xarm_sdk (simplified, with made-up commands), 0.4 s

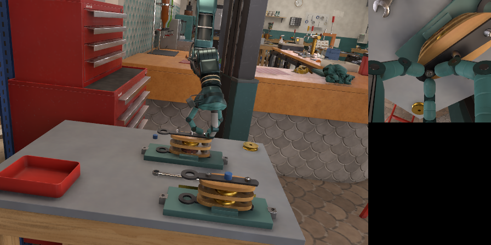R 203 478 939, 0 0 -100, -1 -100 0, 18, tips 0 -18 137, 15 9 136, -15 9 136. Base. Camera 544 1287 1277, -29 -90 -33, -96 28 10
arm.set_servo_cartesian([202.6, 477.6, 939.4, -179.9, -0.2, -0.3])
arm.set_gripper_position(106)
arm.move_thumb(0.0, -17.6, 136.6)
arm.move_index(15.1, 8.7, 136.4)
arm.move_middle(-15.1, 8.7, 136.4)
base.move(0.0, 0.0, 0.0)

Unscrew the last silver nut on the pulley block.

arm.set_servo_cartesian([203.2, 477.4, 938.5, -179.9, -0.1, -0.6])
arm.set_gripper_position(84)
arm.move_thumb(0.0, -13.6, 136.6)
arm.move_index(12.1, 6.7, 136.4)
arm.move_middle(-12.1, 6.7, 136.4)
